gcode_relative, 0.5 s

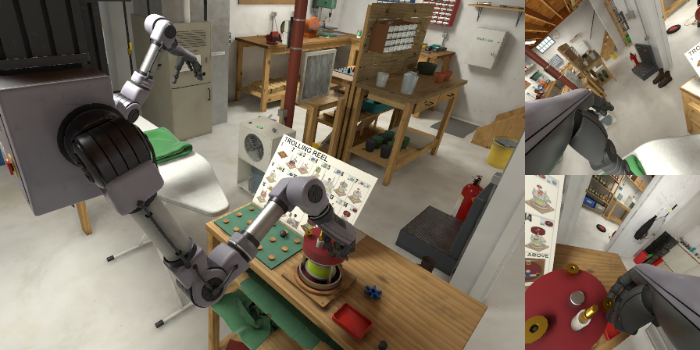R 513 -422 159, 0 0 -100, 69 -72 0, 6, tips 11 40 122, 22 68 125, 5 54 122, -12 43 56, -28 40 51. L 592 424 415, 0 0 -100, -100 0 0, 96, tips 15 12 123, 26 -105 124, 5 -106 125, -16 -106 122, -40 -102 103. Base. Camera -148 -771 805, 61 60 -51, 73 -68 7

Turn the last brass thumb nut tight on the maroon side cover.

T1 G91 G1 X-0.2 Y-0.2 Z0.4 A-0.2 B0.0 C-0.1 S11.8
T1 M100 (thumb) -5.0 -10.9 2.2
T1 M100 (index) 1.1 9.1 1.1
T1 M100 (middle) 0.0 2.9 -0.5
